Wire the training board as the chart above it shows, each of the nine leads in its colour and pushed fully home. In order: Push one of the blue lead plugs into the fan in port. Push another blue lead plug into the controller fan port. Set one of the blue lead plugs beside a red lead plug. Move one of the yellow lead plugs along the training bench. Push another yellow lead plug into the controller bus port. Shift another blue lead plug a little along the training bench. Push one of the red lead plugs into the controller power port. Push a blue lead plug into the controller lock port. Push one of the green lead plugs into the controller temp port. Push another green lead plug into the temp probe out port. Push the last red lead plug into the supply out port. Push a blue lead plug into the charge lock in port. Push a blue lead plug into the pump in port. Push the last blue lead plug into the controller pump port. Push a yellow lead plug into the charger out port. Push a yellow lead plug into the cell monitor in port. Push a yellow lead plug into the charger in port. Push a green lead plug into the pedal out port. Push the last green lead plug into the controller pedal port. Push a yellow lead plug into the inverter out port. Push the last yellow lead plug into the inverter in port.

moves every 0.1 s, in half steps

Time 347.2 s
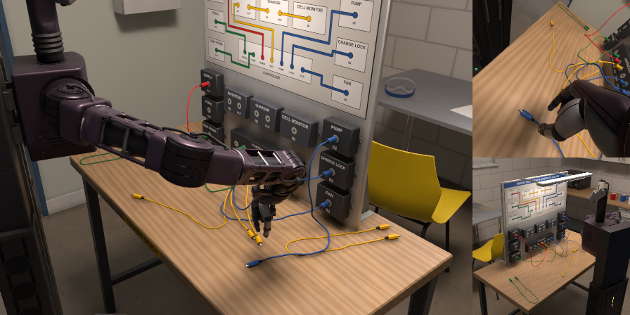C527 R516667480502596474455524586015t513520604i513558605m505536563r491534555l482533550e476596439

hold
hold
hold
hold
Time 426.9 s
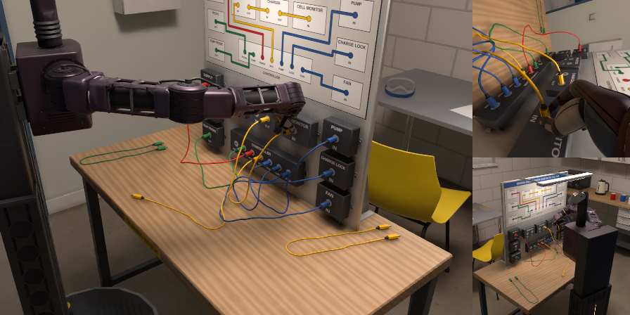C527 R539630553550578538440500580003t516529604i514550606m506538553r492536547l482535543e473589495

R498502501t500498500i500502500
R498506501t499496500i499504500
R487508492t498495500i499505499m500499502r500500501l500500501
R465504475t498495500i499505499m500500505r500497503l500499503
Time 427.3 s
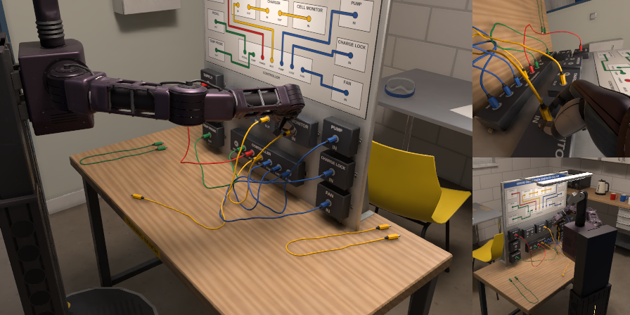C527 R538632552550578537440500580009t515524604i513554605m506537554r492536547l482535544e472589493

R458498471t498497501i499503500m500500505r500498505
R471496482m499500505r500499503l501499504
Rm499500502r500500502l501499503
Rm500500502r500501503l500499503
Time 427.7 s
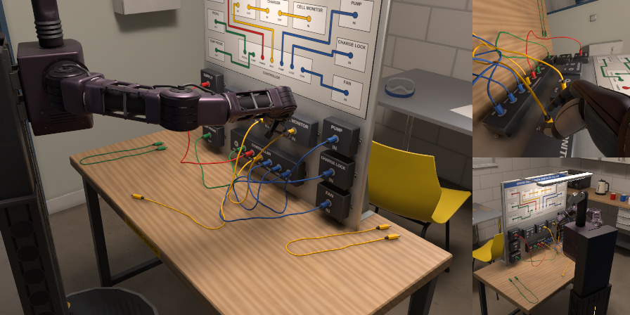C527 R533631549550578537440500580013t513522605i513557605m505537559r492534552l482533548e469589485

Rm500500502
Rt499500500r500500503
Rt499506500i500495500m500500502l500500501
hold
